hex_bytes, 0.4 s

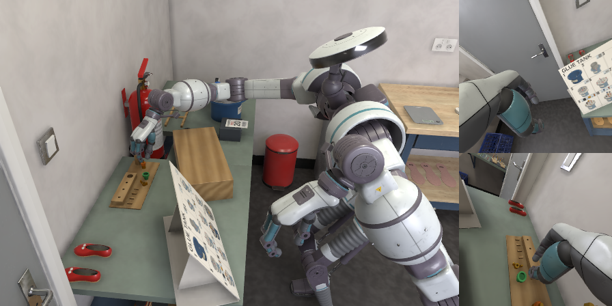R -338 881 1260, -5 99 -10, -63 -11 -77, 4, tips 21 40 154, 24 76 155, 9 54 93. L 147 623 568, 0 100 0, 95 0 32, 40, tips 21 -27 153, 30 -88 155, 6 -88 154. Base. Camera 1006, 2 56 83, 100 -3 0

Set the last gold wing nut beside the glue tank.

83C954A6780680A6EEF76800800800800800800800800800800800800800800800A89800800800800800800800800800800800800
